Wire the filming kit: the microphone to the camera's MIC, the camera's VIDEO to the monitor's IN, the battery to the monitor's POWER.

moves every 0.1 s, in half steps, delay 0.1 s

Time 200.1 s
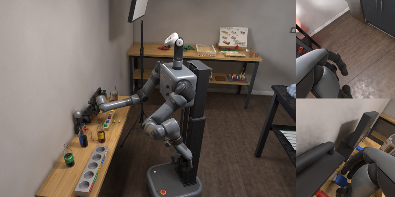C529 R393759655476597502493496600030t517523624i526570625m506570624r487540566e492717654 L542708448476596490405478522010t517472608i526435609m506456575r487459567e507702531

hold
R501498498t500506500i500496500m500495500
hold
R501498498i500495500m500495500
Rt500504500i500495500m500495500
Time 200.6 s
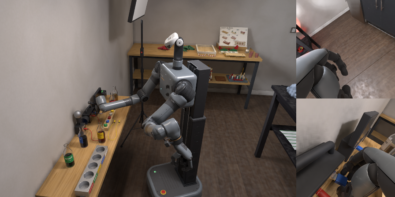C529 R393759654476597502493496600021t517528624i525567625m506566624r487540566e492717654 L542708448476596490405478522010t517472608i526435609m506456575r487459567e507702531

Rt500499500i500495500m500501500
Ri500495500m500501500
Ri500495500
Ri500495500
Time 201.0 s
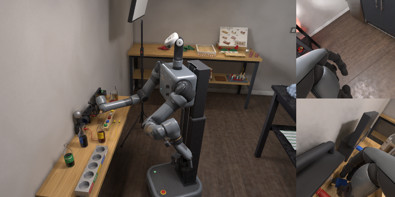C529 R393759654476597502493496600019t516528624i525561625m506566625r487540566e492717654 L542708448476596490405478522010t517472608i526435609m506456575r487459567e507702531

Ri500495500
Ri500495500
Ri499495500
Rt501505499i500498499m500497499
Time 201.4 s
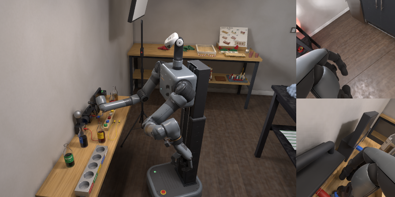C529 R393759654476597502493496600016t516528624i524554625m506566625r487540566e492717654 L542708448476596490405478522010t517472608i526435609m506456575r487459567e507702531

Rt500501500i500499500m500499500
Rt500505500i500498500m500495500
hold
Rt500505500m500495500
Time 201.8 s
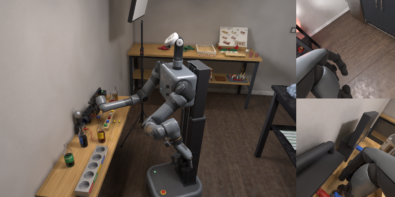C529 R393759654476597502493496600010t517531623i524553625m506562625r487540566e492717654 L542708448476596490405478522010t517472608i526435609m506456575r487459567e507702531

Rt500505500m500495500
Rt500504500m500495500
Rt500504500m500495500
Rt500501500i500503500m500499500
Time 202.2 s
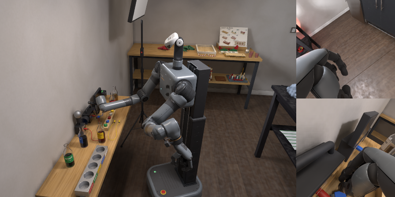C529 R393759654476597502493496600001t517537623i524551625m506556625r487540566e492717654 L542708448476596490405478522010t517472608i526435609m506456575r487459567e507702531

R501500498501494498500t500494500i501512500m500507500
R503502497501488496500t500488500i502516500m500513500
R506504496502480494500t500488500i501515500m500513500
R507502494502472494500
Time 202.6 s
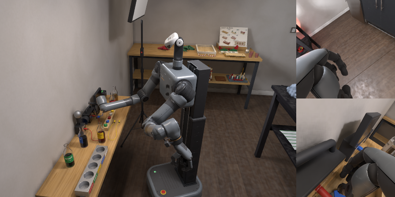C529 R393760654478598502487495599017t517530624i525564625m506564625r487540566e492717655 L542708448476596490405478522010t517472608i526435609m506456575r487459567e507702531

R507502492503470493500t500496500
R507504492502470490500
R507504492502470490500e511504526
R507504492503468493500
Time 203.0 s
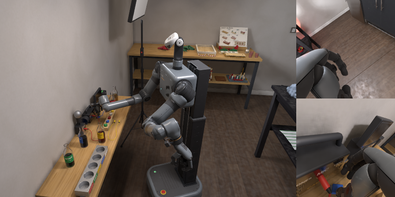C529 R395760652485599499464495593029t517524624i526569625m506570625r487540566e496719659 L542708448476596490405478522010t517472608i526435609m506456575r487459567e507702531

R507504494503474493500
R506504496502480494500
R501500496501488496500
hold
